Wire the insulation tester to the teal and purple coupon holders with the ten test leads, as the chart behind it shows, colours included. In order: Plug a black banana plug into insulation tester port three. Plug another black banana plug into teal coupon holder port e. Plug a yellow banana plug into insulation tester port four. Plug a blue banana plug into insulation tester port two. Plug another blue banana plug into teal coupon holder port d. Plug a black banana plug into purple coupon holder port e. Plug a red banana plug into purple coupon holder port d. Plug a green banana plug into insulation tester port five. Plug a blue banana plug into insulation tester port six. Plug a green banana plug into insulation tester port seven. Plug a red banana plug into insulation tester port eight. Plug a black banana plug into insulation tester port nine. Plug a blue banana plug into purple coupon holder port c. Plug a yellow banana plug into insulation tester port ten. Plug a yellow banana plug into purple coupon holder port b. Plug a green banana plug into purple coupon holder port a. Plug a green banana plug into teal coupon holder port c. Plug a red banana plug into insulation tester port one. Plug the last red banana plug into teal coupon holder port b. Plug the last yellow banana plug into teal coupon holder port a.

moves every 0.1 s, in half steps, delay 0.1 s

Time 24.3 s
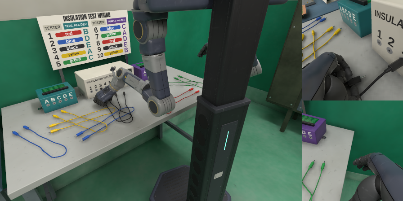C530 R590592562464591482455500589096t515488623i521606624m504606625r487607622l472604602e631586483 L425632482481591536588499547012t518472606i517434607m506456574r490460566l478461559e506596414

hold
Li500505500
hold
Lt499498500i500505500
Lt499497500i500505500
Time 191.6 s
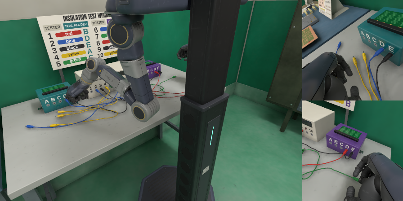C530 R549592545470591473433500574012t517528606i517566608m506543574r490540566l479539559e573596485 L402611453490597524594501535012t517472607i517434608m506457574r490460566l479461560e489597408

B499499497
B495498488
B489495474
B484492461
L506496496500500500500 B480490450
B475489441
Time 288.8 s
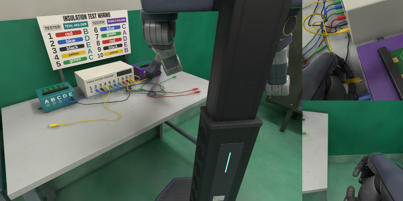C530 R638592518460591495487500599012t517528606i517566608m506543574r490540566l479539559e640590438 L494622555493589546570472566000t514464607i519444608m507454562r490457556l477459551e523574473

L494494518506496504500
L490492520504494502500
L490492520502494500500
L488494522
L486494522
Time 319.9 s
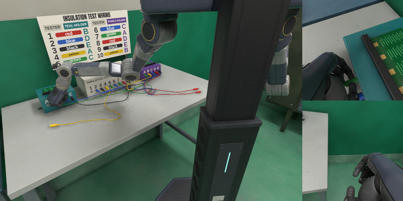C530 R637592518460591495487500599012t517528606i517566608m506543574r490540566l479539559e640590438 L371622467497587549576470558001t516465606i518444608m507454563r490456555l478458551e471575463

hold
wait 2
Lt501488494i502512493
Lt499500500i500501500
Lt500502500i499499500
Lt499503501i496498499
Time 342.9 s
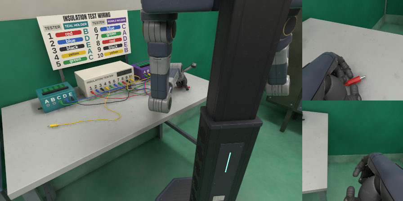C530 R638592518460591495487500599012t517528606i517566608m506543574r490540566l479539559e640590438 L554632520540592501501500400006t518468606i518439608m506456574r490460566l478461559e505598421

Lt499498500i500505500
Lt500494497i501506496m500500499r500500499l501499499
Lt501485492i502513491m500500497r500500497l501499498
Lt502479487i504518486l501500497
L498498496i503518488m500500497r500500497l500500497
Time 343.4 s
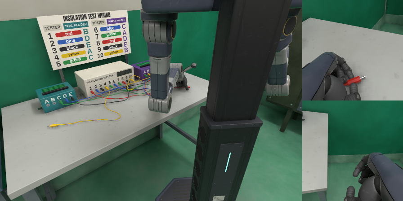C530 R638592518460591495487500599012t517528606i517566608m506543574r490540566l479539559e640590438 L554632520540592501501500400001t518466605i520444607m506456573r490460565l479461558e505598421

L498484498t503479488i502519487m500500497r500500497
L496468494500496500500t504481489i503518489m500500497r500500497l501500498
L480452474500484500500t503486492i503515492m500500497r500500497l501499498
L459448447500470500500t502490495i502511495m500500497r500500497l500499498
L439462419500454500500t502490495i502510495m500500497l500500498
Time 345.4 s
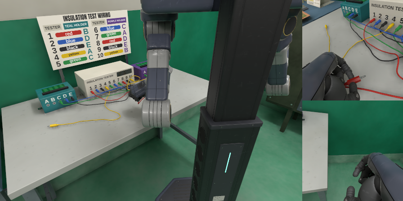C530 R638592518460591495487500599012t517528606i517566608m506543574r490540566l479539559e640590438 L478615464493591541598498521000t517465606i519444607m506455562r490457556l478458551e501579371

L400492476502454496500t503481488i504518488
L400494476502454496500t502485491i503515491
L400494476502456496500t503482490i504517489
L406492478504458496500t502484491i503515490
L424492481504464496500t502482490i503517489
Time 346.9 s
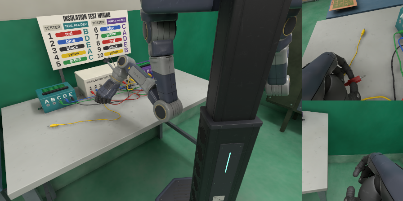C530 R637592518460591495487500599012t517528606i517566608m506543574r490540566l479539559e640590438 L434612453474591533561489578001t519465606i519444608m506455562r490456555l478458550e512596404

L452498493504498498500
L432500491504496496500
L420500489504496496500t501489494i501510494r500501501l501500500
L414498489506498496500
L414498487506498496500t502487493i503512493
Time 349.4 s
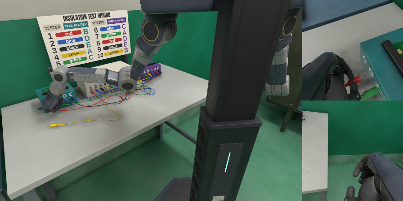C530 R637592518460591495487500599012t517528606i517566608m506543574r490540566l479539559e640590438 L369623457497587549577470557001t518465606i518444609m506454561r490456555l478458550e469582451

L502498498
L504498498
hold
hold
hold
L496496504
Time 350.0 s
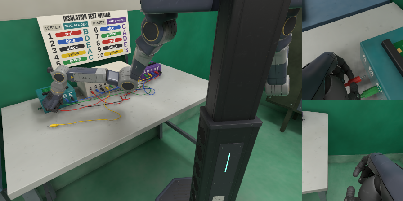C530 R637592518460591495487500599012t517528606i517566608m506543574r490540566l479539559e640590438 L369623457497587549577470557001t518465606i519444609m506455562r490456555l478458551e469582451

L492496508498500500500
L492496508
L494496508
L492494508
L492494506
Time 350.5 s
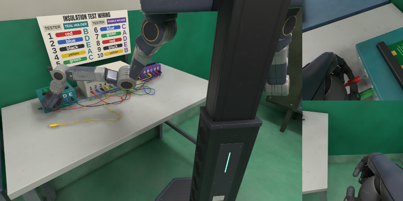C530 R637592518460591495487500599012t517528606i517566608m506543574r490540566l479539559e640590438 L367622459497588548577471557001t518465606i519444609m506455562r490456555l478458551e467581452

L494496504t502488494i503512492r500501500l500501500
Lt503486492i503514490
Lt503483491i504516489
Lt503481489i504518487
Lt504479487i505519485
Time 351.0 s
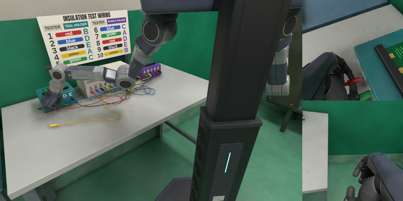C530 R637592518460591495487500599012t517528606i517566608m506543574r490540566l479539559e640590438 L366622459497588548576471558001t517465606i518444608m506455562r490457555l478458551e466580452

L498498504502498502500t504477486i505521484
L496496510502494502500
L492496514500490500500
L490494516500490500500i505521483
L490494518502492502500
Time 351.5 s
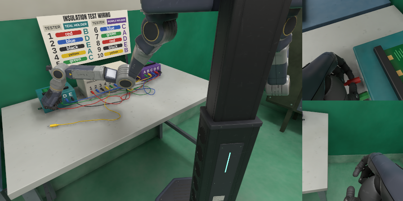C530 R637592518460591495487500599012t517528606i517566608m506543574r490540566l479539559e640590438 L366622460495588548574471561000t517465606i518444609m506455562r490457555l478458551e466579452

L488494518
L486494520
L486494520
L488494518
L488494516
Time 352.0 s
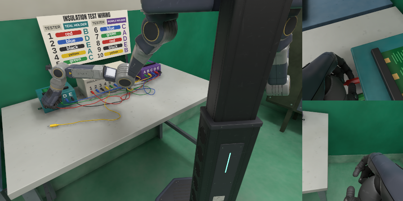C530 R637592518460591495487500599012t517528606i517566608m506543574r490540566l479539559e640590438 L365621462493588548571471564000t514465606i518444609m506455562r490457555l478458551e466578453

L490494514
L494494508500504502500
L498496502500506500500
L500498498500508500500
L502498496
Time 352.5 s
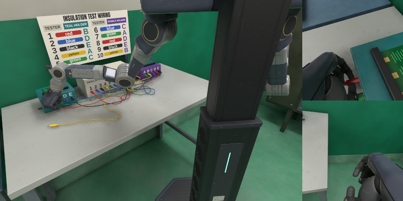C530 R637592518460591495487500599012t517528606i517566608m506543574r490540566l479539559e640590438 L365622462494588548573471562000t515465606i519444609m506455562r490457555l478458551e466579453

L502498496500504500500
hold
Lt504480487i505520486
Lt503484490i504516489m500499499r500499499l500499500
Lt502488493i503512492l500499499
Lt502490494i502511493
L502496496l501500500
Lm500500501r500500501
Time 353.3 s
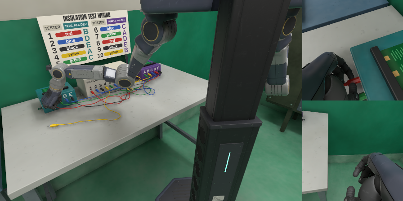C530 R637592518460591495487500599012t517528606i517566608m506543574r490540566l479539559e640590438 L365622461495588548575471560001t516465606i518444608m506454562r490456555l477458550e466579453

hold
Lt501486493i501513492
Lt501484491i502515490
Lt502482489i502517488m500501500
Lt502480487i502519486
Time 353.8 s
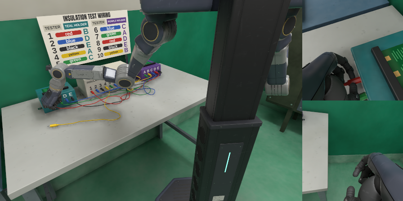C530 R637592518460591495487500599012t517528606i517566608m506543574r490540566l479539559e640590438 L365622461495588548574471560001t516465606i520444609m506454562r490456556l478458550e466579453

Lt501490495i501510494
Lt501500500i502501500m500499500
Lt501502500i502499500
Lt501503500i502497500
Lt500504501i500496500
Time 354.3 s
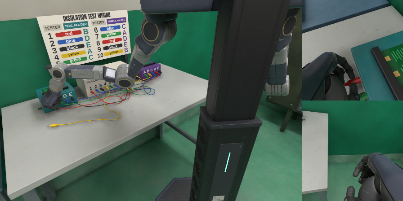C530 R637592518460591495487500599012t517528606i517566608m506543574r490540566l479539559e640590438 L365621461495588548575471560004t517467607i520443609m506454562r490456556l478458550e466579453

Lt500507500i500490499m500501503r500501502l500501501
Li498492499m500501505r500502505l501502505
Lt501501499i498495499m500500506r500501504l500502504
Lm500500506r500502506l501502506
Li499501500m500501505r500500504l500500503
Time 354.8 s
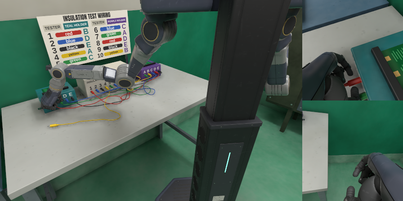C530 R637592518460591495487500599012t517528606i517566608m506543574r490540566l479539559e640590438 L365621461495588548575471560014t517473607i519433608m506455568r490458560l478460554e466579453

L500488494m500501504r500500502l500500503
L500472486m500501503r500500502l500500502
L511456468496498506500m500501502
L533446445488492516500
L545460437484476518500m500500501r500501501l501500501
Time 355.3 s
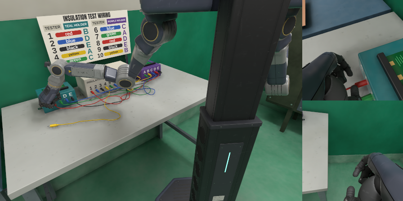C530 R637592518460591495487500599012t517528606i517566608m506543574r490540566l479539559e640590438 L367615456491589546575475562011t518472606i518434608m506457574r490459564l478461559e467579452

L545486441486452512500r500501501
L539506445490436508500
L533516447490430506500r500500501
L531520449488428504500
L529520452488428502500
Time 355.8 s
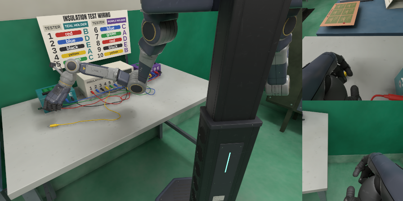C530 R637592518460591495487500599012t517528606i517566608m506543574r490540566l479539559e640590438 L377613440465591523536491593011t518472606i518434608m506456574r490460566l479461559e480587452

L529522454488432500500
L529528456490436500500
L521536466492450500500
L510544482496474498500
L504536492498492498500
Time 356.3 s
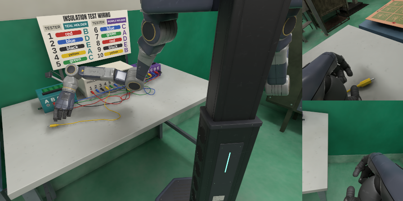C530 R637592518460591495487500599012t517528606i517566608m506543574r490540566l479539559e640590438 L383621428459591493482500598011t518472606i518434608m506456574r490460566l479461559e477584454

L502516496500498500500
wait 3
L500500500
hold
L500500500
hold
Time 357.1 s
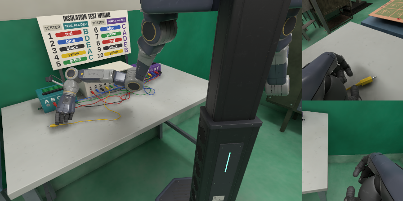C530 R637592518460591495487500599012t517528606i517566608m506543574r490540566l479539559e640590438 L383625428460591492480500598011t518472606i518434608m506456574r490460566l479461559e476584454

hold
L486506496
L474512492500498500500
L472520490
L478524490
L488522494500500500500
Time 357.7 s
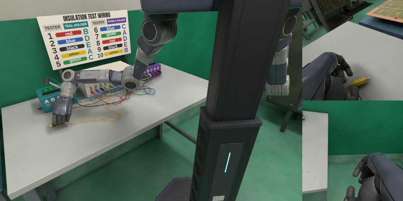C530 R637592518460591495487500599012t517528606i517566608m506543574r490540566l479539559e640590438 L379628427460591491479500598011t518472606i518434608m506456574r490460566l479461559e472582454

L498518498
L502512500500500500500
L502504498
Li499500500
hold
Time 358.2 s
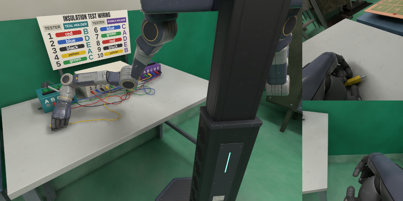C530 R637592518460591495487500599012t517528606i517566608m506543574r490540566l479539559e640590438 L377632426460591491479500598011t518472606i518435608m506456574r490460566l479461559e470581453

Lt499496500i500504500
Lt500495500i501505500
hold
Li501505500
Li500505500
Lt499499500i500505500
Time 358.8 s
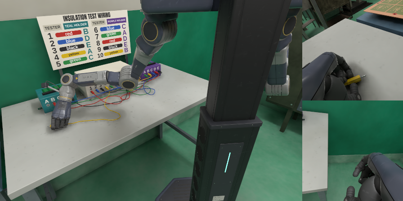C530 R637592518460591495487500599012t517528606i517566608m506543574r490540566l479539559e640590438 L377632426460591491479500598003t518467606i519441608m506456574r490460566l479461559e470581453

Lt500499499i500503499
Lt501490494i502510494m500500497r500500498l500500498
Lt502481489i504516488r500500497
Li504516489m500500497l501500497
L502498498t502485493i503514493m500500497r500500497
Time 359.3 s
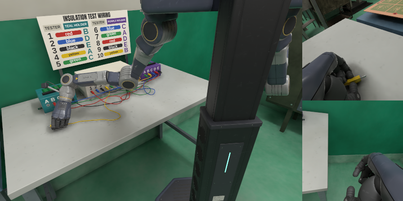C530 R637592518460591495487500599012t517528606i517566608m506543574r490540566l479539559e640590438 L377632426460591491479500598001t518466605i519444606m506456572r490460564l479461558e470581453

L502486498t501486494i502513494m500500497r500500497l501500498
L500468500500502500500t501490496i502509496m500500497l500500498
L496446506504512500500t501491495m500500497r500500497l500500498
L492436510508526500500m500500497l500500498
L490452516512544500500m500500497r500500497l500499498
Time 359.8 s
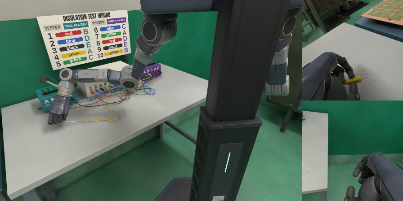C530 R637592518460591495487500599012t517528606i517566608m506543574r490540566l479539559e640590438 L376623428460592496485498599000t518465606i520444608m506456567r490460560l479460554e471581454

L484472524516560500500
L482482526518566500500m500499497r500499498l500499498
L480484528518568498500t502489494i501510494
L480484528516568494500t502487493i501512493
L480484528514566492500t502485491i501514491r499499499l500499499
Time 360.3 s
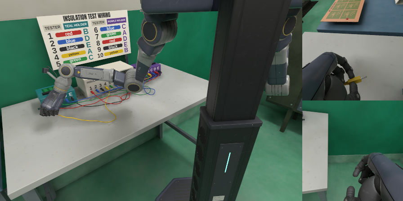C530 R637592518460591495487500599012t517528606i517566608m506543574r490540566l479539559e640590438 L372617436470590531541483589001t518465606i521444608m506455563r491459557l479459552e476585452

L477490532514564490500t502483490i501516489
L475502538512558490500t503481488i502518488r499499499
L473518540508538494500t503479486i503519486r500498499
L473530538504518498500
L477532532t503479487
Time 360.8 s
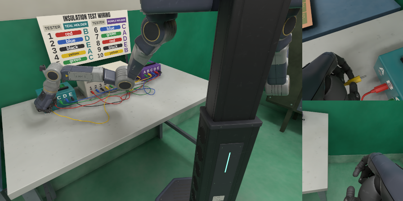C530 R637592518460591495487500599012t517528606i517566608m506543574r490540566l479539559e640590438 L366618448497588548576471558000t518465605i519444607m506455563r490457556l478458551e465580449

L482526522
L490514510
Lt503481488i504518488
Lt502485491i503514491m500499499r500500499
Lt502490494i502510494m500499498r500499499l500499499
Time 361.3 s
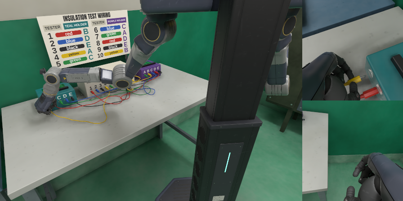C530 R637592518460591495487500599012t517528606i517566608m506543574r490540566l479539559e640590438 L362623452497587548576471557000t518465606i519444607m506455563r490457556l478458551e463578449

Lt502491495i502509495m500499499
Lr499500500
Lt501491496m500501501l500501500
L504498498
hold
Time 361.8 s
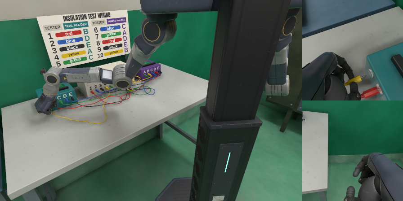C530 R637592518460591495487500599012t517528606i517566608m506543574r490540566l479539559e640590438 L363623452497587548576471558001t519465606i519444608m506455562r489457555l478458550e463578449

hold
hold
L496498504
L492498508
L492498508
L494496508
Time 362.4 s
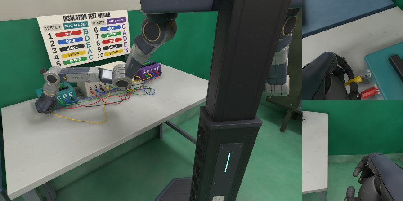C530 R637592518460591495487500599012t517528606i517566608m506543574r490540566l479539559e640590438 L362623453497587548576471558001t519465606i519444608m506455562r489457555l478458550e462578450

L494494508
L494494508
Lt501489495i501510494l501500501
Lt502487493i502512492
L498498504t503485491i503514491
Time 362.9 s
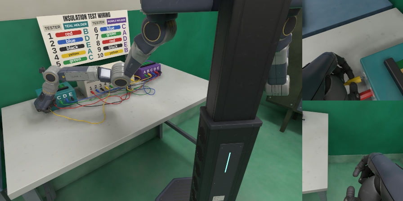C530 R637592518460591495487500599012t517528606i517566608m506543574r490540566l479539559e640590438 L361622454497588548576471558001t518465606i519444608m506455562r489457555l478458550e461576450

Lt503483490i503516490
L498498504t504480487i504518487
L494496510500496500500t504479487i505519486
L492494516500490500500t504478487i504521486
L492494516500490500500
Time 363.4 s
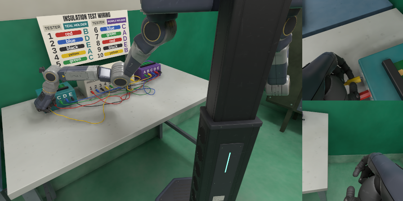C530 R637592518460591495487500599012t517528606i517566608m506543574r490540566l479539559e640590438 L360622456496588548575471560001t517465606i519444607m506455562r489457556l478458551e461576450

L488494518502494502500
L488496520502496502500
L488496520
L488496516
L488496518t505478486i505521484
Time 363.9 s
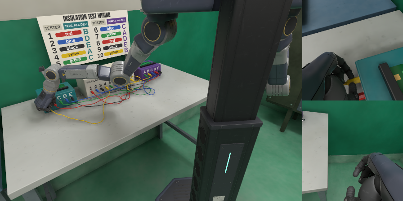C530 R638592518460591495487500599012t517528606i517566608m506543574r490540566l479539559e640590438 L359622457494588548571471564000t516465606i519444608m506455562r489457556l478458551e460575451

hold
hold
L494498510500504500500
L498498502500508500500
L502498498500508500500
L504500496500506500500
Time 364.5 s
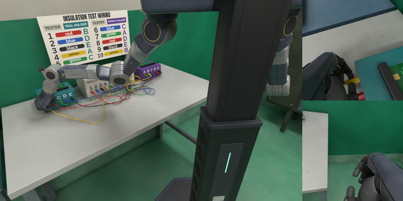C530 R637592518460591495487500599012t517528606i517566608m506543574r490540566l479539559e640590438 L359622457495588548573471562000t515464606i518444608m506455562r489457556l478458551e460575451

hold
hold
L502498498t503483490i504516489
Lt501494497i501506497
Lt500501500i500499500
Lt500502500i500498500
